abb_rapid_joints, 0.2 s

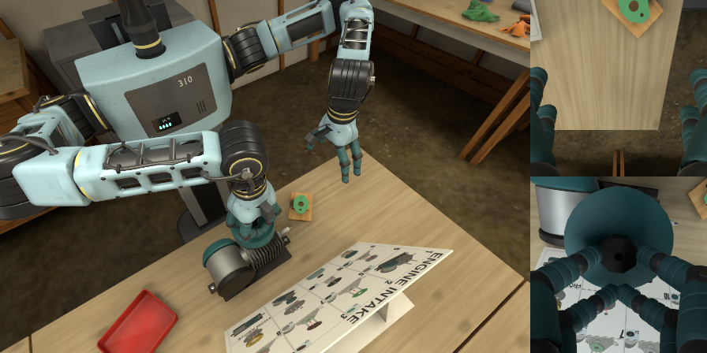R joints 112 12 -101 84 112 -87 -29, 464 7 230, 0 0 -100, -14 99 0, 24, tips 18 -20 130, 19 20 131, -19 5 126, -19 -6 126. L joints 131 64 -122 118 107 -88 48, 410 264 215, -1 0 -100, -100 1 1, 112, tips 19 66 131, 19 -66 131, -19 -66 131, -19 66 131. Torso joints 654. Base. Camera 706 -87 723, -54 28 -79, 54 84 -7
T_ROB_R: MoveAbsJ [112.2,12.0,-101.3,83.6,112.2,-86.5,-29.3], vmax, fine, tool0;
T_ROB_R: g_MoveTo 23.7;
T_ROB_R: Set_thumb [18.2,-19.6,130.3];
T_ROB_R: Set_index [18.6,20.2,130.8];
T_ROB_R: Set_middle [-18.6,4.6,126.2];
T_ROB_R: Set_ring [-18.6,-6.4,126.3];
T_ROB_L: MoveAbsJ [131.0,64.3,-122.1,118.1,107.3,-87.6,48.2], vmax, fine, tool0;
T_ROB_L: g_MoveTo 111.7;
T_ROB_L: Set_thumb [18.6,66.1,131.0];
T_ROB_L: Set_index [18.6,-66.1,131.0];
T_ROB_L: Set_middle [-18.6,-66.1,131.0];
T_ROB_L: Set_ring [-18.6,66.1,131.0];
Set_torso [653.8];
Set_base [0.0,0.0,0.0];

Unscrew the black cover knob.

T_ROB_R: MoveAbsJ [109.7,10.7,-97.9,83.2,109.5,-88.6,-64.0], vmax, fine, tool0;
T_ROB_R: g_MoveTo 8.2;
T_ROB_R: Set_thumb [18.2,-2.6,124.3];
T_ROB_R: Set_index [18.6,-6.8,119.8];
T_ROB_R: Set_middle [-18.6,-5.4,121.2];
T_ROB_R: Set_ring [-18.6,3.6,121.3];
T_ROB_L: MoveAbsJ [131.0,64.4,-122.1,118.2,107.2,-87.6,48.1], vmax, fine, tool0;
